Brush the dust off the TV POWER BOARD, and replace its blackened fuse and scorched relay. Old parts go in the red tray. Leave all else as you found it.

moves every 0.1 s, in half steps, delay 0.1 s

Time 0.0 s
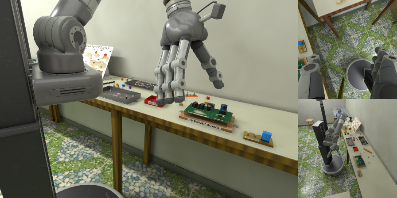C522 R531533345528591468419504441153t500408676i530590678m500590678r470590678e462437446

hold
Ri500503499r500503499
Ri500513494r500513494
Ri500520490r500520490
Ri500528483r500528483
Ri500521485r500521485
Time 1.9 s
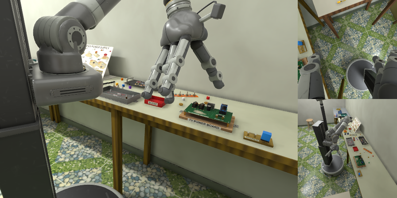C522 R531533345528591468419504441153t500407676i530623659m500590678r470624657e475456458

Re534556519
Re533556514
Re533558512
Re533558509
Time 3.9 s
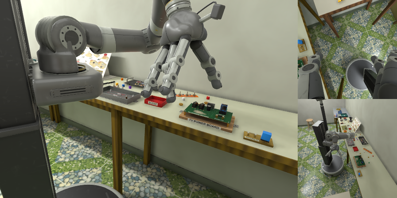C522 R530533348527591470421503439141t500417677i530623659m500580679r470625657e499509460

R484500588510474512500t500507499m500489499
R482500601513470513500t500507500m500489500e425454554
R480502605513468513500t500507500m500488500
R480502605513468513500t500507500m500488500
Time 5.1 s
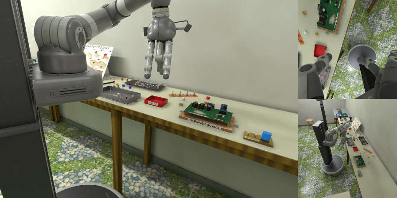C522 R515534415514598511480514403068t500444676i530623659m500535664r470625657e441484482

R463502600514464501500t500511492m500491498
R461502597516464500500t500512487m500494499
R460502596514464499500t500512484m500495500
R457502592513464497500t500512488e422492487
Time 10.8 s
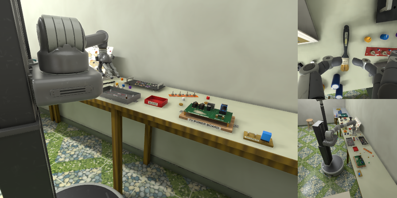C522 R422582561505600496575493434026t500474658i530624658m500523660r470625657e384524472

Re489454499
Re490456498
Re493454498
Re497452503
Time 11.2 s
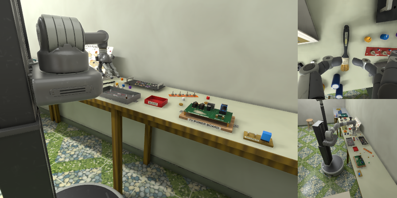C522 R422582561505600496575493435026t500474658i530624658m500523660r470625657e382513472

hold
hold
hold
hold
Re514416504
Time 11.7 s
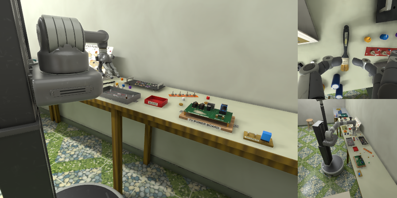C522 R422582561506600496575493435026t500474658i530624658m500523660r470625657e382510472

hold
hold
hold
hold
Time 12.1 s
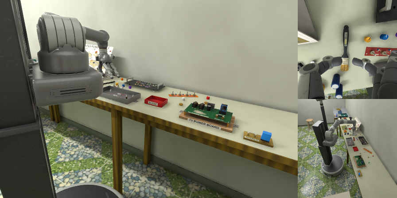C522 R422582561505600496575493434026t500474658i530624658m500523660r470625657e384499472

R500510500
R500522500
R498540501
R500550503
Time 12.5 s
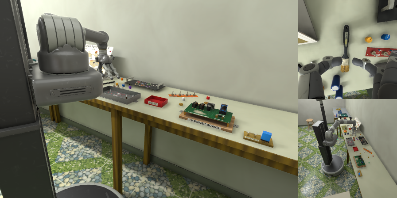C522 R422586561506600496575493435026t500474658i530624658m500523660r470625657e384502473

R501548502
R498538501
R500526500
R500516500
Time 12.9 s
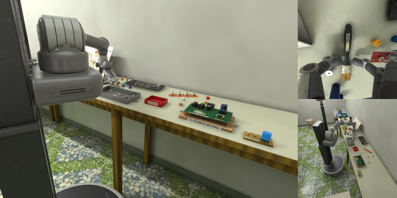C522 R421596561506600495575493435026t500474658i530624658m500523660r470625657e385507474

R500508500
R499504498
hold
Rt500500501
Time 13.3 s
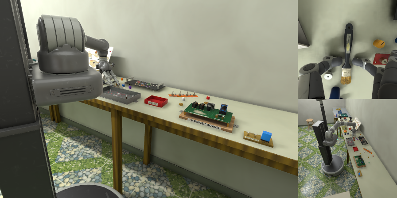C522 R421597562505600496575493434026t500475657i530624658m500523660r470625657e385507474

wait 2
R502504499t500504501i500501499m500495500
hold
Rt500504501m500495500
Rt500503501m500495500
Rt500503501m500495500
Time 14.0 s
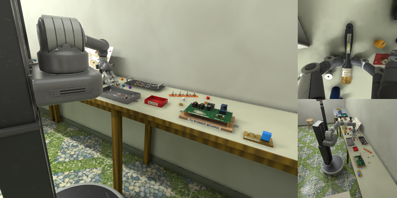C522 R421597562505600496575493435017t500478657i530623659m500518660r470625657e385507474

Rt500503500m500495500
Rt500504500m500495500
Rt500504500m500495500
Rm500495500
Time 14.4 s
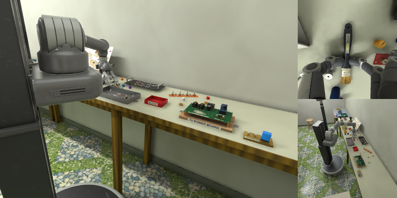C522 R421597562505600496575493435008t500481657i530623659m500513660r470625657e385507474

Rt500501499i500501499m500496497r500499501
Rt500506496i500498501m500488492r500495505
Rt500511493i500494505m500480486r500493506
R502496499i500493506m500482488r500493506
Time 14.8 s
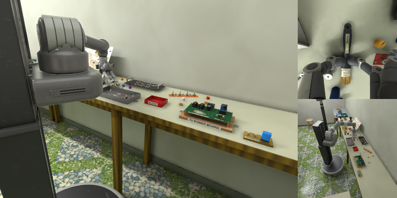C522 R421597562505600496575493435005t500483656i530618663m500510659r470621660e385507474

R502486499t500510496i500495504m500484491r500492506
R502468496t500509496m500486492r500492506
R508448491500502500500r500492506
R525438477499506496500r500493505
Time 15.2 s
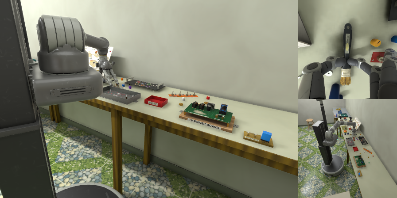C522 R422591561505600496575493434004t500483657i530613667m500510660r470612667e384503473

R550440456498510491500e477470485
R568450441497514490500r500499501
R575464433495518488500
R579478429494520487500r500501499
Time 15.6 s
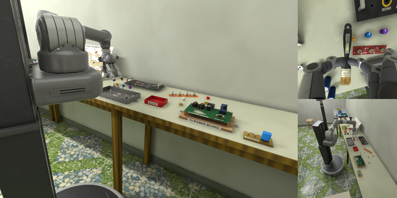C522 R436580549512599494567487427004t500483657i530613667m500510660r470609670e379496469

R581484428496518485500r500504497
R584486428497518484500e483506488
R582486427497518484500e485512491
R581486428499518486500e491508495
